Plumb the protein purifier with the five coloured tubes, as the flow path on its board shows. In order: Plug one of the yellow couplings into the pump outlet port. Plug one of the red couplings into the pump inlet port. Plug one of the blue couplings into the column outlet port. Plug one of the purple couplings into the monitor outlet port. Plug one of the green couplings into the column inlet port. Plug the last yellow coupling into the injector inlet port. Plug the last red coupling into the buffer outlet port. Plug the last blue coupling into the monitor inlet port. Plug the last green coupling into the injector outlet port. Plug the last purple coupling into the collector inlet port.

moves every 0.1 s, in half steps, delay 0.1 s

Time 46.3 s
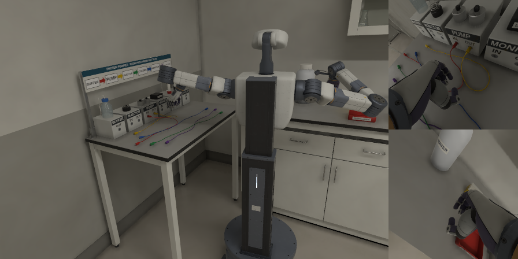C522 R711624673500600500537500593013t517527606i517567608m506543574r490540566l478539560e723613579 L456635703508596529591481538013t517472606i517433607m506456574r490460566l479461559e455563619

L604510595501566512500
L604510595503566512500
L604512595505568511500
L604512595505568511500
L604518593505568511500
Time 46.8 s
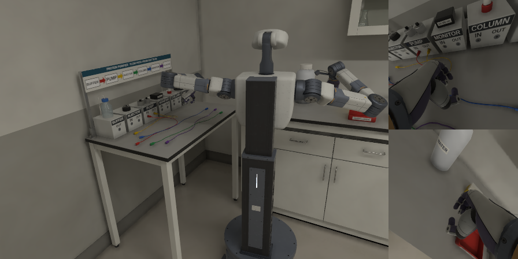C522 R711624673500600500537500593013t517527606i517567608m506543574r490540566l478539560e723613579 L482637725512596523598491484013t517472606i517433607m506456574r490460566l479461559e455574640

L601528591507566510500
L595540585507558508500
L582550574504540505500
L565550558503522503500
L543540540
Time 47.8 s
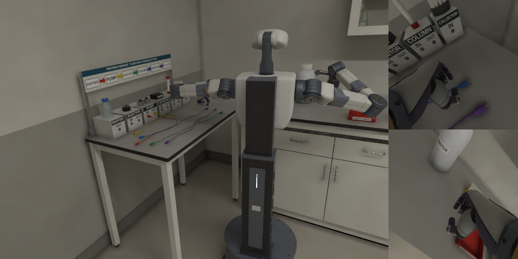C522 R711624673500600500537500593013t517527606i517567608m506543574r490540566l478539560e723613579 L509650749515597521580500440013t517472606i517433607m506456574r490460566l479461559e464598664

L501502502
L504506505
L507516510
L514532519
L517546522
L513544517
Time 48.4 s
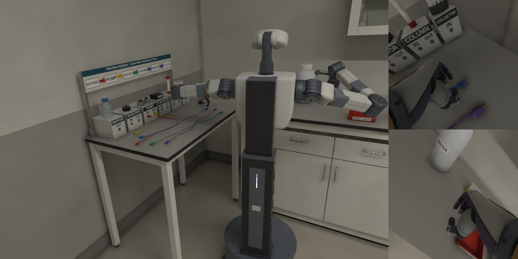C522 R711624673500600500537500593013t517527606i517567608m506543574r490540566l478539560e723613579 L510653751516597521580500440013t517472606i517433607m506456574r490460566l479461559e466600666

L505534509500498500500
L501518502
hold
hold
hold
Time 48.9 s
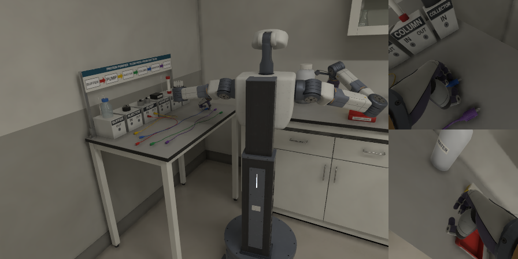C522 R711624673500600500537500593013t517527606i517567608m506543574r490540566l478539560e723613579 L512660754515597521581500441013t517472606i517433607m506456574r490460566l479461559e468604668

hold
Lt500495500i500504500
hold
Li500504500
Li500505500
hold
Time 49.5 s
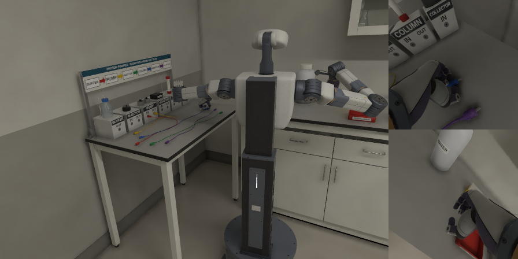C522 R711624673500600500537500593013t517527606i517567608m506543574r490540566l478539560e723613579 L512660754515597521581500441006t517468606i518437608m506456574r490460566l479461559e468604668

Lt500501500i500505500
Lt501504500i501505500
Lt501498499i501503499
Lt502485492i503513491m500500498r500500498l500500498
Lt503474484i505521483m500500497r500500497
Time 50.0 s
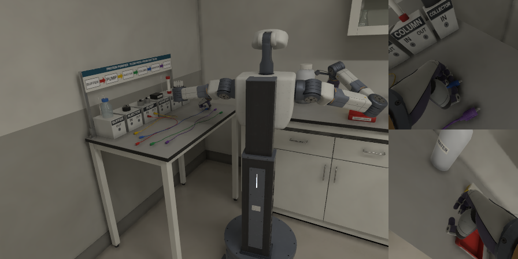C522 R711624673500600500537500593013t517527606i517567608m506543574r490540566l478539560e723613579 L512660754515597521581500441004t518468606i519443608m506456574r490460566l479461559e468604668

L500494500t504472482i506523481m500500497l501500497
L500482500t504474483m500500497r500500497
L500462500499496498500t504473482i506525480m500500497r500500497l501499497
L498444501498486492500m500500497
L496434501496472485500m500500497r500500497l500500498
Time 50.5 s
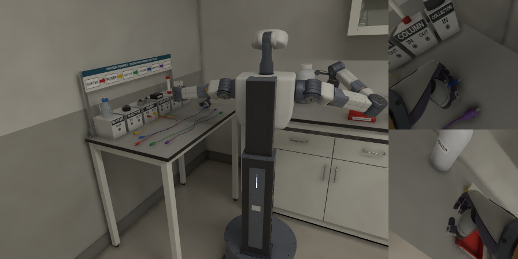C522 R711624673500600500537500593013t517527606i517567608m506543574r490540566l478539560e723613579 L512656754516597521582499442000t518464605i519443607m506456569r490460561l479460555e468603668

L493438504491458478500i506526479m500500497l500500498e512490519
L486446508490448474500m500500497r500499497l500500498
L473458514489442470500
L461470517491440469500m500499497l500499499
L452480520491440469500r499499498l500499499
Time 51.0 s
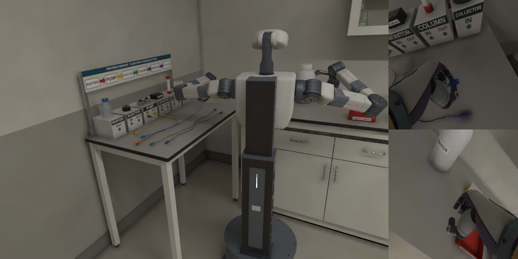C522 R711624673500600500537500593013t517527606i517567608m506543574r490540566l478539560e723613579 L509642756527593523595478478000t518464605i519442607m506456565r491459558l479460552e470601672

L448488523491442469500
L448496523495442470500
L448502523502442470500r500498499l500499499
L450506521511442472500
L449508519515440473500
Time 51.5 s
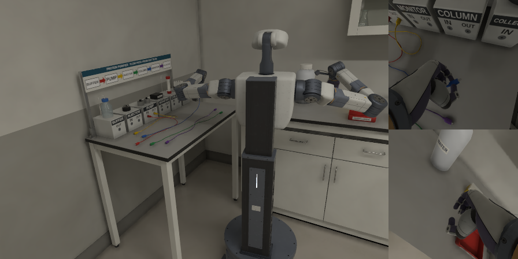C522 R711624673500600500537500593013t517527606i517567608m506543574r490540566l478539560e723613579 L497640761537586536585453524000t518464605i519442607m506455563r490457556l478459551e472602674

L449512517519440474500
L453516518520440475500
L456522519520442475500
L459524518518444476500
L463526517516450477500
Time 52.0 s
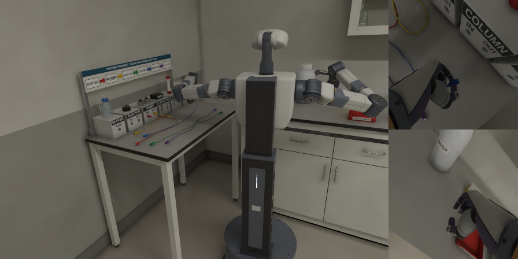C522 R711624673500600500537500593013t517527606i517567608m506543574r490540566l478539560e723613579 L485644767528570565553432551000t518464605i519442607m506455563r490457556l478458551e469601670

L467526514511462482500
L468524513508478491500
L476518511503492497500
hold
hold
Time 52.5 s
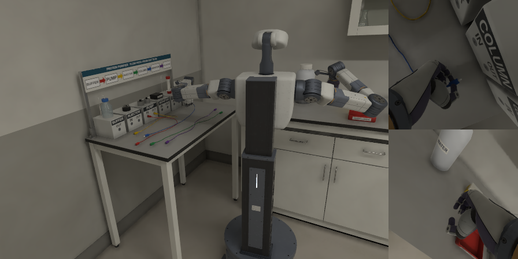C522 R711624673500600500537500593013t517527606i517567608m506543574r490540566l478539560e723613579 L477649771519563576533424555000t518464605i519442607m506455563r490457556l478458551e467602668

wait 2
L500500500
hold
L498500501
L493500504
L484500509
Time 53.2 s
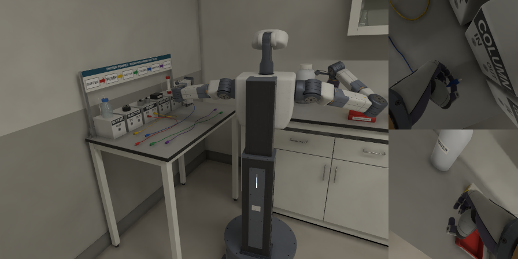C522 R711624673500600500537500593013t517527606i517567608m506543574r490540566l478539560e723613579 L477649771519563575534424555000t518464605i519442607m506455563r490457556l478458551e467602668

L471500517502502501500
L461502524503502503500
L452502528503504503500
L452502528501502504500
L459500524
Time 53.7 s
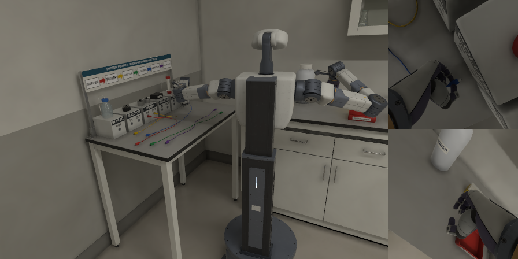C522 R711624673500600500537500593013t517527606i517567608m506543574r490540566l478539560e723613579 L469649776520562576536423553000t518464605i519442607m506455563r490457556l478458551e470604671

L472500519501500502500
L481500512
L486500508500500500500
L489500505499498498500t502475482i506527478
L489500505496494495500
